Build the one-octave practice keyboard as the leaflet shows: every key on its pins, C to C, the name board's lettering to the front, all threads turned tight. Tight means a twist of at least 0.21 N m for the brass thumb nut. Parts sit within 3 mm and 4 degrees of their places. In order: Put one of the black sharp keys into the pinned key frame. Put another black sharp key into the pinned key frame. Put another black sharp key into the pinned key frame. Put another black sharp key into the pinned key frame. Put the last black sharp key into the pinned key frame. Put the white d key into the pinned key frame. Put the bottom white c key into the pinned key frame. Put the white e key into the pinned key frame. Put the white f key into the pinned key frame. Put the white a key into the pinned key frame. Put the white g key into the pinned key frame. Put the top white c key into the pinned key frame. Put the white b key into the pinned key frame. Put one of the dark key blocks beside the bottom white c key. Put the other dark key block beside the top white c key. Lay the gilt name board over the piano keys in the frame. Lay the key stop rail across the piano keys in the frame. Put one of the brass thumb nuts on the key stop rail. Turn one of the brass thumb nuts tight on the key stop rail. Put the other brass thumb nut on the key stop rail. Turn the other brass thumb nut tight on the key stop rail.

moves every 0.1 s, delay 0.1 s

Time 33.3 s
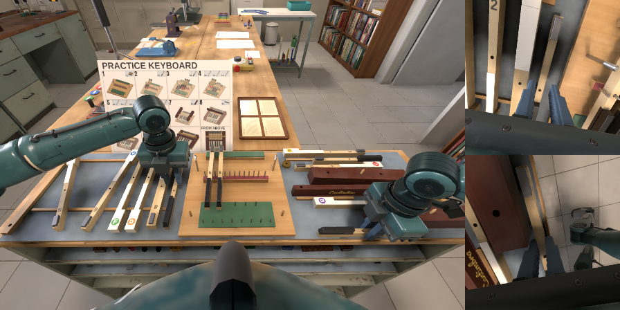C545 R581618299501600500501500400011e632540251 L458611331499600501600501501021e395560290 E500545

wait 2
R500496500
R500491500
R500485500
R500480500
R500476500
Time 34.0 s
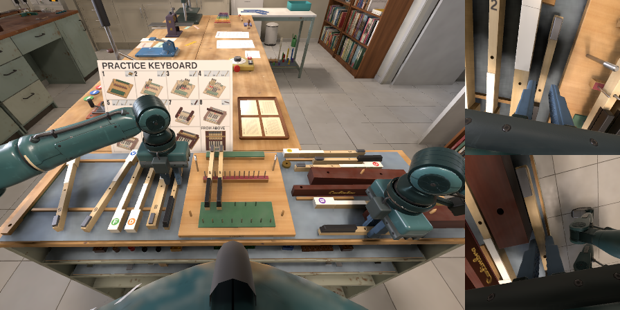C545 R581613299501600500501500400011e632540249 L458611331499600501600501501021e395560290 E500545

R499472501
R494468504500499500500
R486468509499495500500
R473475517499486500500e490484535
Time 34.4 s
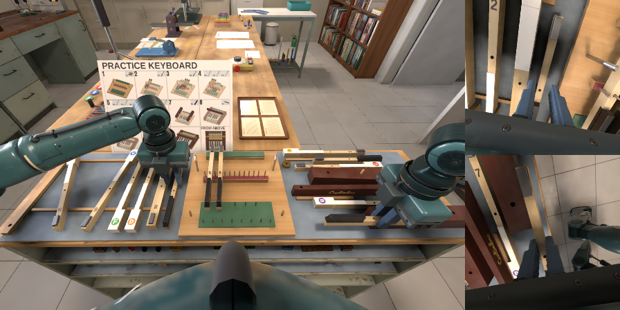C545 R579600301501600500503500400011e632537251 L458611331499600501600501501021e395560290 E500545

R462482524500477500500e483481548
R458489526500471500500e478486552 Le499498500
R458494526500468500500e473490550
R459498526500467501500e471491545
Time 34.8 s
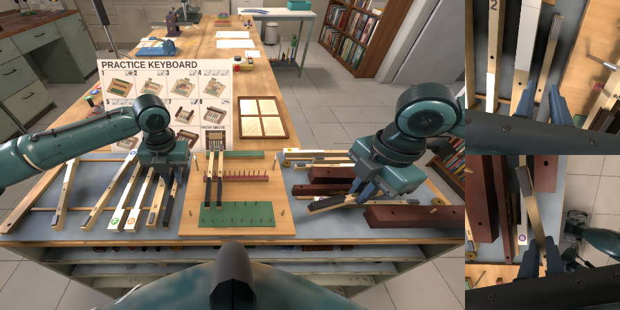C545 R562593311501600499539498408011e622530273 L458610331499600501600501501021e395560290 E500545

R458500526500467501500
R459500526500467501500
R459500526500467501500
R459500526501466501500
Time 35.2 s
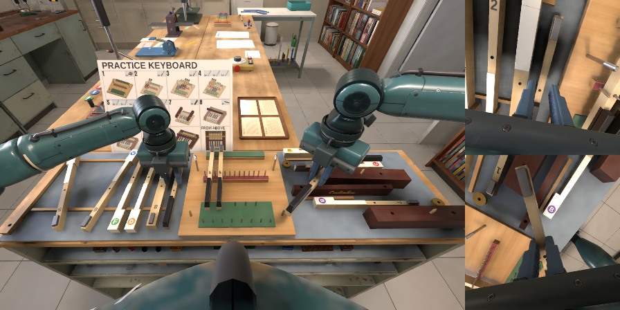C545 R544593322501600498579498439011e607529290 L458610331499600501600501501021e395560290 E500545

R459501526501467501500
R458503527501468501500e459502527
R458505527501471500500e457501524
R463509524501479500500
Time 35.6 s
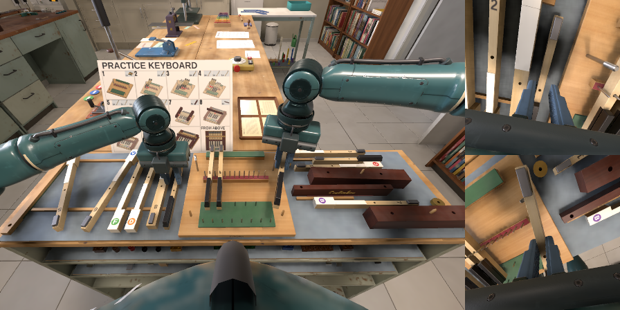C545 R525594334500600499599499485011e589530302 L458611331499600501600501501021e395560290 E500545

R470513519501488500500
R483514512501495501500
R494512506
R499507502
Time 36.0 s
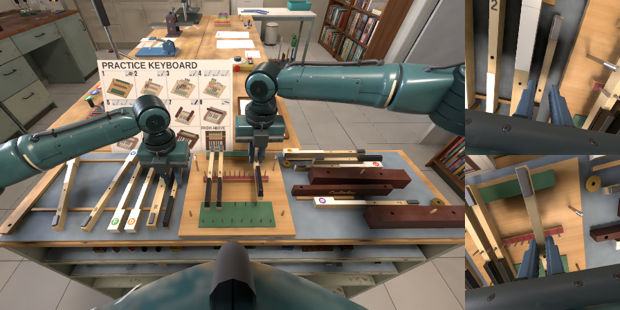C545 R514599341500600499600500501011e579534306 L458611331499600501600501501021e395560290 E500545

R500503500500500500500
hold
hold
R502502501 L500503501
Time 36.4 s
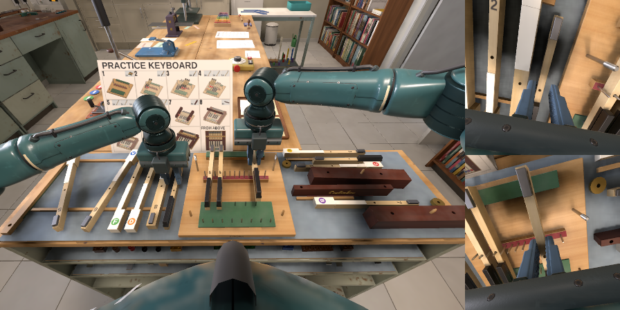C545 R514601341500600499600500502011e579534306 L458610331499600501600501501021e395560290 E500545

R502505501501501499500 L499507501501500499500
R501507501 L500511500
R500508500501500500500 L500513499
R500510500 L500514500
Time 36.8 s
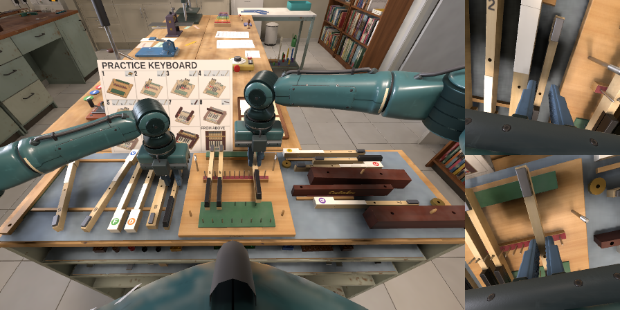C545 R514603341501600500600499501011e579535307 L458614331500600501600500501021e395562289 E500545

R501512500 L500513501
R501512500 L500508500
R501511500 L499502500500500500479
R501509500
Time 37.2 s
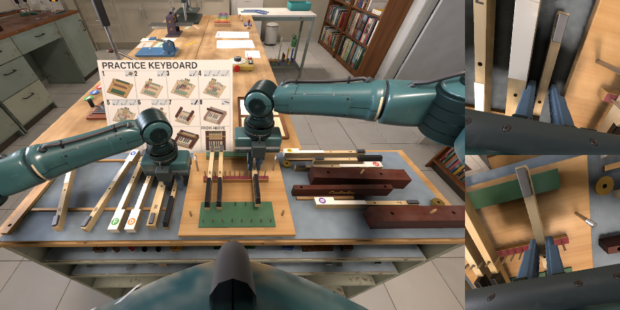C545 R514608341500600501600500501011e579538307 L458618331500600501600500501021e395563289 E500545

R501507500e497499501 L500500500
Re498499501
hold
hold
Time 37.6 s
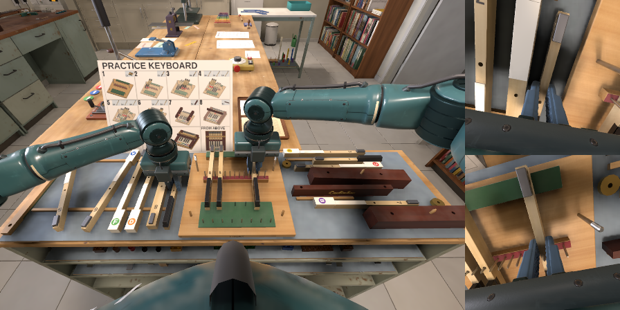C545 R514611341500600501600500501011e579539307 L458619331500600501600500501011e395563289 E500545

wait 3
R501500500500500500510 L500495500
L500489500
L500481500
L501474500
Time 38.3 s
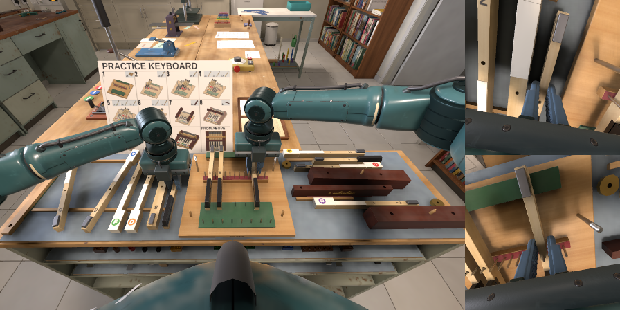C545 R514611341500600500600500500021e579539307 L457616331500600501600500501011e395562289 E500545

R499495500 L501465500
R499489500 L504460501
R500482500 L517463504
R502477501 L533470507
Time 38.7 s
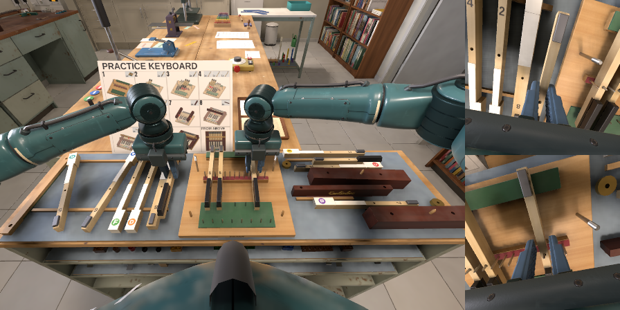C545 R514607341500600501600500501021e579537307 L459600332500600502600500501011e397556293 E500545

R511475503500502500500 L545482509
R522477505500505500500e516485493 L551491511
R539483509500515500500 L553499511e548494522
R552489512500526500500 L553503511500501500500
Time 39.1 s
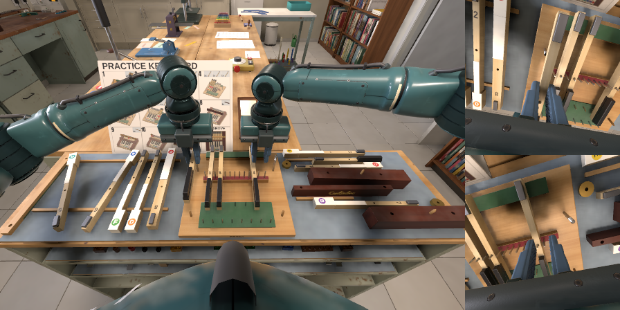C545 R521597343500600501600500494021e587531303 L479593336499600501600501501011e416552304 E500545

R558495514499534500500 L549508511
R560498514499539500500 L541514509500500500500
R560499514500541500500e529500481 L525516506
R560500515500542500500e525498481 L510515503
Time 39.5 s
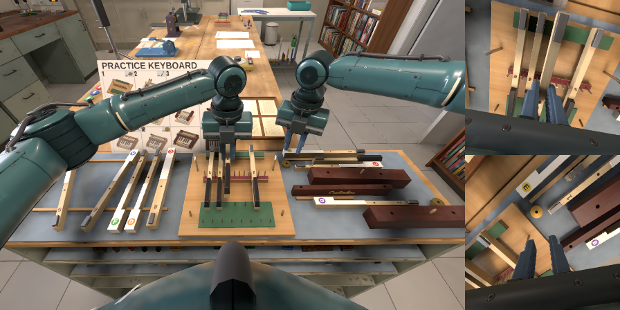C545 R547595349500600500582500443021e601531295 L499597340499600500600501501011e433553307 E500545

R560501515500542500500e521501483 L502509501
R559504514500541500500e518504485
R558512514500539500500e513506489
R554521513500534500500e508510494
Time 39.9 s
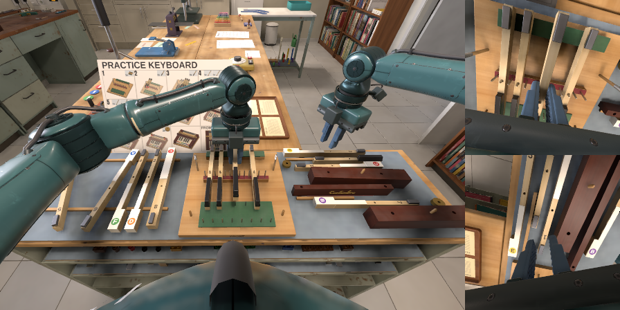C545 R574596356500600500532500405021e609533289 L500600341499600501600501501011e434554307 E500545

R540529509500523499500e503512499
R525534506500513499500
R512529503500506500500
R503519501
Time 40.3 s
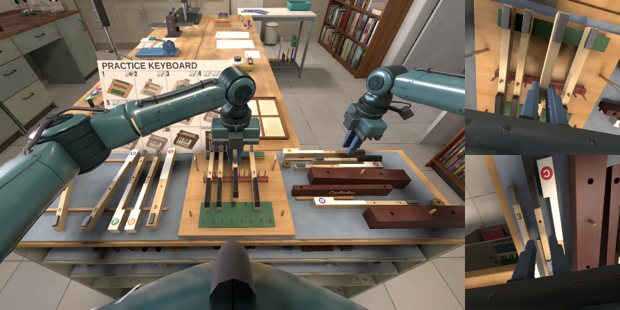C545 R589609359500600499501499400021e609539289 L500600341499600501600501501011e433554307 E500545

R499508500
R499502500
hold
hold
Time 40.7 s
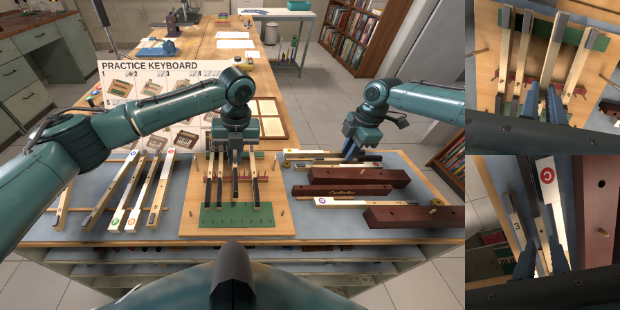C545 R590612359500600499500499400021e609540289 L500600341499600501600501501011e433554307 E500545

R499502499 L500503500501500499500
R498505498500499499500 L500506500
R499508499 L500508500
R500510500 L500509500
R500511500 L500510500
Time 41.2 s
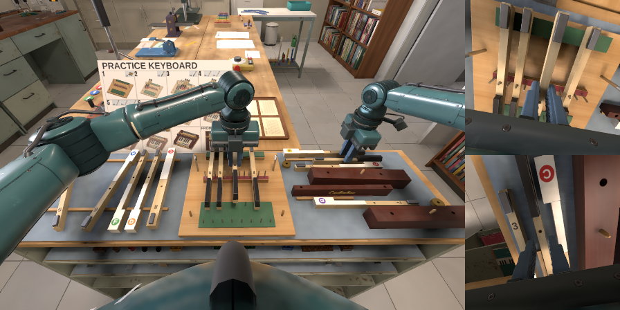C545 R589615359501600499501499400021e609541290 L500603341500600501600500501011e433556307 E500545

R500510500 L499511500
R500505500 L500511500
R500501500500500500479 L500510500
L500508500
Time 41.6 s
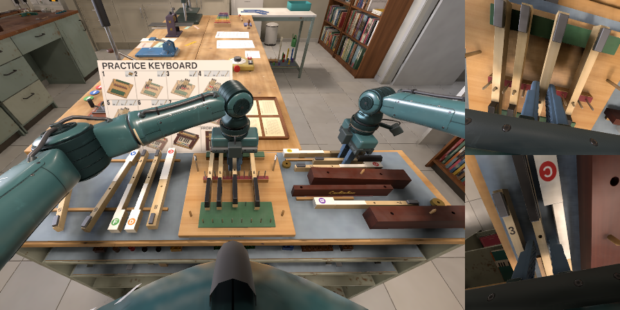C545 R589618359501600499501499400021e608542290 L500608341500600501600500501011e433559306 E500545

L500506501
L500504501
L500501500
hold
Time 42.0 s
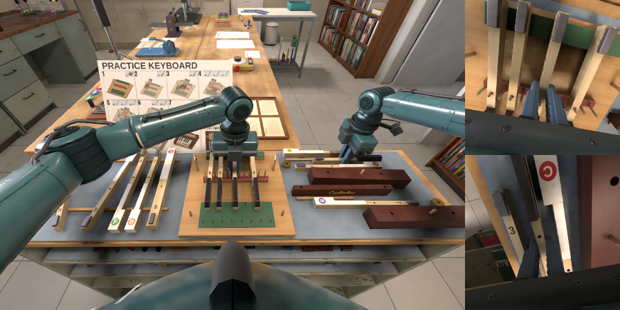C545 R589618359501600499501499400011e608542290 L500611341500600502600500501011e433560306 E500545

hold
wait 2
R500495499 L500500500500500500510
R500489499
R500482500
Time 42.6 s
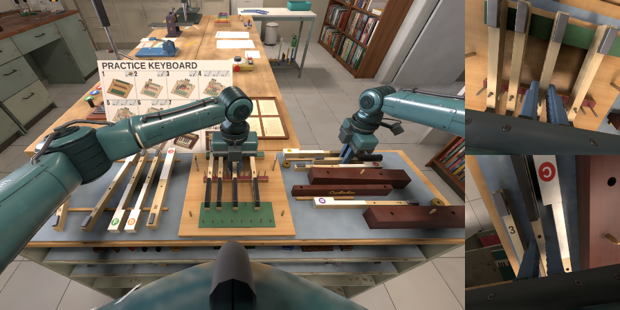C545 R589616359501600499501499400011e609541289 L500610341500600501600500501021e433560306 E500545

R499475500500501500500 L500499500
R495467499500502500500 L500495500
R488462498500504500500e501482498 L500489499
R473465494500512500500e497481502 L500482499
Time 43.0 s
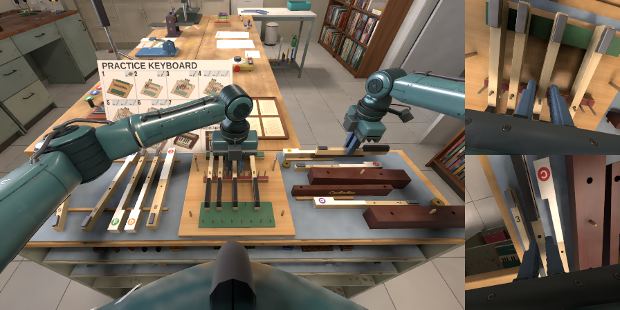C545 R586602358501600500498500400011e610535288 L500608341500600501600500501021e433558306 E500545

R458471491500521500500e494484504 L498477500500500500503
R450481489500528500500e490489508 L491479500
R448490488499533501500e486491511 L481485500
R446496488499535501500e483493513 L468491501
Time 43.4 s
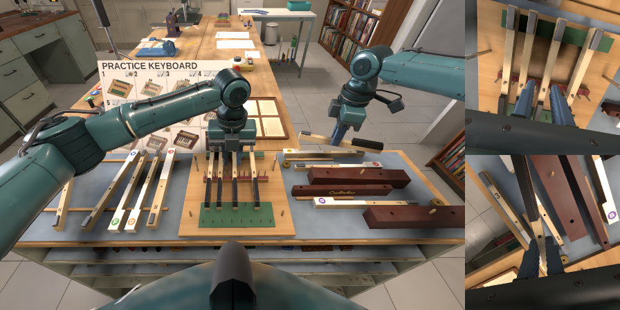C545 R566593354501600499459500409011e606530291 L496599341500600502600500501024e429555307 E500545

R446498489500535500500e480495515 L458494501
R446500488500534500500e478495515 L453497500
R446500488500534501500e476495515 L452498500
R447500489500535501500e473494515 L452499501
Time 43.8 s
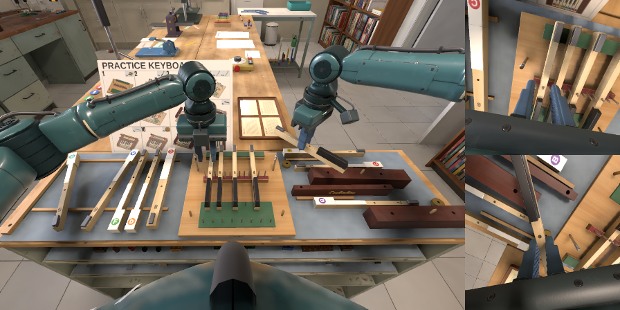C545 R542593348501600499418500442011e596527298 L476598341500600502600500501024e412554302 E500545

R447501489500535500500 L452500501
R447503488500532500500 L452502500499500501500
R447505488500529501500 L452504500
R454509490500521501500 L453508501
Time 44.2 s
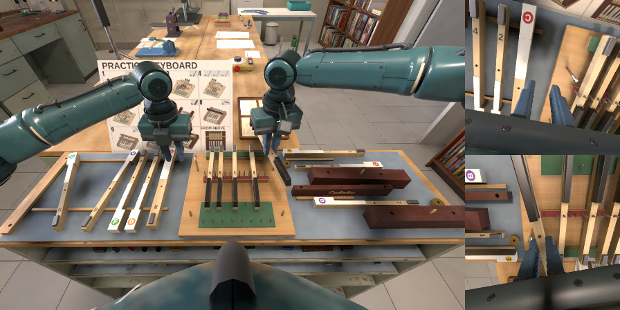C545 R519594343501600499401501487011e581526305 L455598341500600501600500501024e397554293 E500545

R462513492500512500500e470503509 L455513501
R477513495500505500500 L465520500
R491511498 L475524500e487503487
R498507500 L487520500
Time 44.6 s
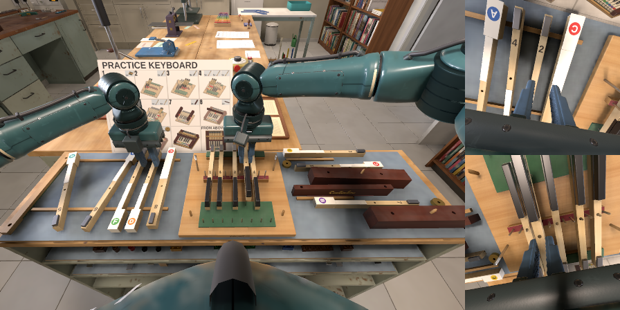C545 R507600341501600499400501499011e572528308 L439606341500600500600500501024e388555285 E500545

R500503500 L496514500
L499507500
hold
hold
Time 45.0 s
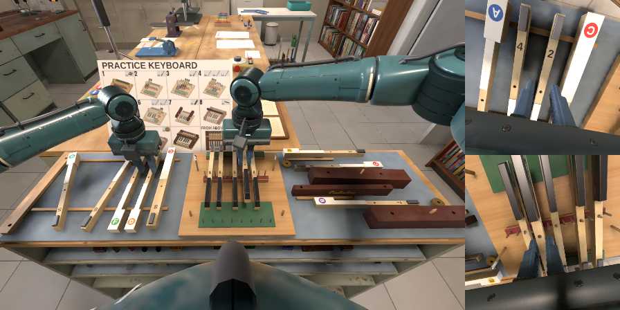C545 R507601341500600499400500499011e572529308 L437610341499600500600501501024e388556285 E500545

R500501502501501500500 L501503501
R500503503 L501507502
R500507502 L500508501
R500509500 L500507500
R500510500 L500507500
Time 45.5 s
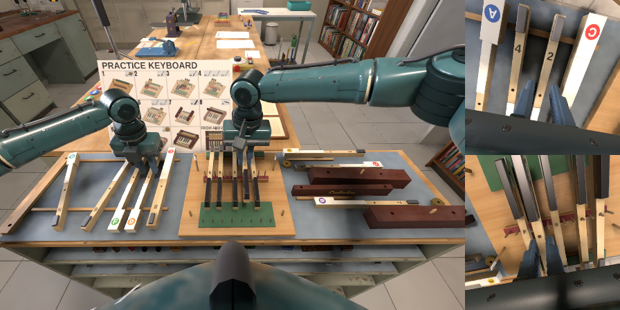C545 R507603341501600499400501500011e571530308 L437613341499600500600501501024e388558285 E500545

R500511500 L500506500
R501511500 L500504500
R500511500 L500502500500500500476
R500508500
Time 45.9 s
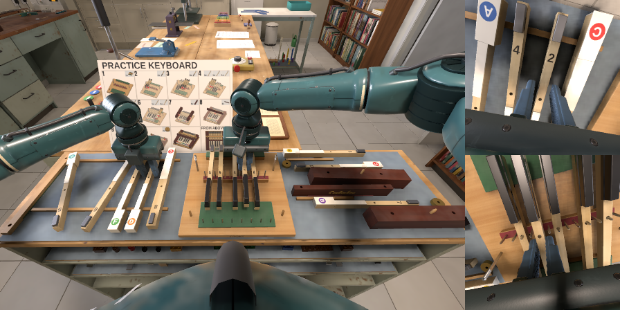C545 R507608341500600500400500500011e571533308 L437615342499600501600501501024e388558285 E500545

R500506500
R500503500
hold
hold
